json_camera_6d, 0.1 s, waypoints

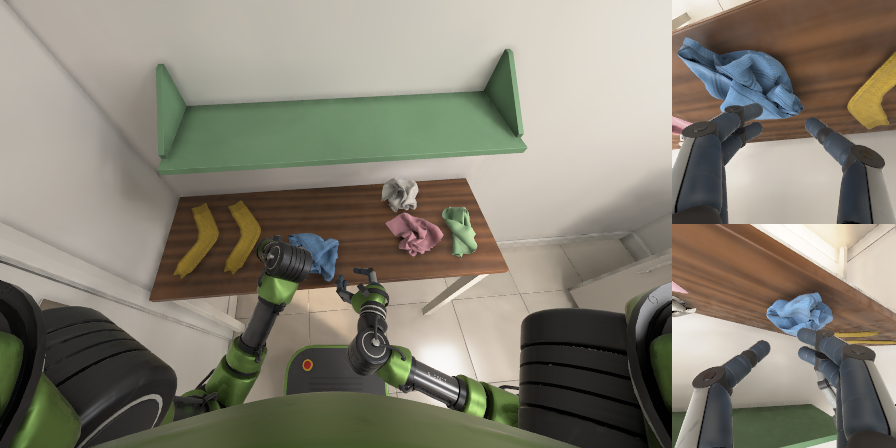R 42 150 716, -36 -30 88, -80 58 -12, 29, tips 0 -24 145, 12 23 147, -12 23 147. L -145 77 754, 9 6 99, -97 -23 10, 46, tips 0 32 145, 12 -31 147, -12 -31 146. Base. Camera 1611, 0 -52 -85
{"right": {"position": [0.042, 0.150, 0.716], "rotation": [0.480, 0.752, 0.451, -0.802, 0.585, -0.122], "gripper": 0.029, "thumb": [0.000, -0.024, 0.145], "index": [0.012, 0.023, 0.147], "middle": [-0.012, 0.023, 0.147]}, "left": {"position": [-0.145, 0.077, 0.754], "rotation": [-0.231, 0.972, -0.036, -0.968, -0.226, 0.105], "gripper": 0.046, "thumb": [0.000, 0.032, 0.145], "index": [0.012, -0.031, 0.147], "middle": [-0.012, -0.031, 0.146]}, "base": [0.000, 0.000, 0.000]}

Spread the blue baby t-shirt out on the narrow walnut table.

{"right": {"position": [0.042, 0.150, 0.716], "rotation": [0.480, 0.749, 0.458, -0.802, 0.586, -0.118], "gripper": 0.030, "thumb": [0.000, -0.024, 0.146], "index": [0.012, 0.023, 0.147], "middle": [-0.012, 0.024, 0.147]}, "left": {"position": [-0.146, 0.055, 0.783], "rotation": [-0.129, 0.963, -0.236, -0.992, -0.126, 0.031], "gripper": 0.046, "thumb": [0.000, 0.033, 0.145], "index": [0.012, -0.031, 0.147], "middle": [-0.012, -0.031, 0.146]}, "base": [0.000, 0.000, 0.000]}
